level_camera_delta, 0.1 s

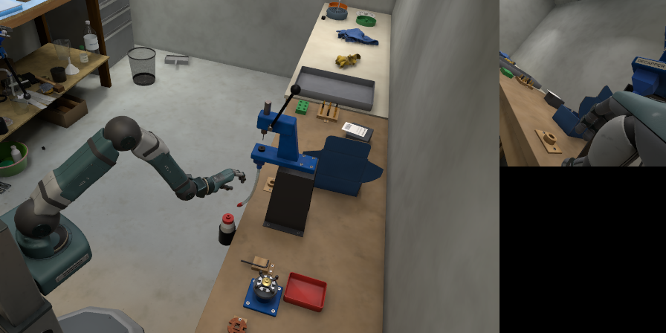R 39 1067 1113, 51 76 41, 70 -64 32, 37, tips 15 21 124, 21 72 125, 4 73 126. Base. Camera 1169, 6 66 75, 100 -9 0

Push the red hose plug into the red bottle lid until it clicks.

R497510510484493492500t500500500i500500500m500500500 B500500500
